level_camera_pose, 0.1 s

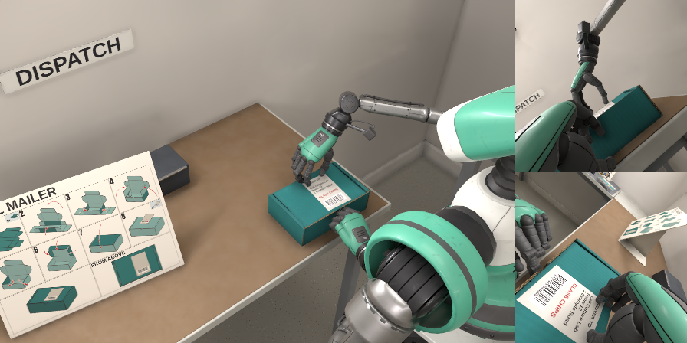R 165 1051 1081, -1 100 0, -80 -1 -60, 41, tips 14 20 124, 21 74 125, 2 78 126, -12 75 122, -28 77 109. L 234 1102 954, -27 70 66, 27 72 -64, 21, tips 15 -21 125, 16 -70 125, 6 -44 74, -10 -40 66, -21 -40 59. Base. Camera 1137, 1 69 72, 100 -1 0
R541763520499600500420499440041t500500500i500500500m500500500r500500500l500500500 L558775488473570566527572436021t500500500i500500500m500500500r500500500l500500500 B500500500

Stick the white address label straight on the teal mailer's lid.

R544765517501600500421500439039t502499501m503492500 L558776489473570566528571436023i499495501m500501500l501500499
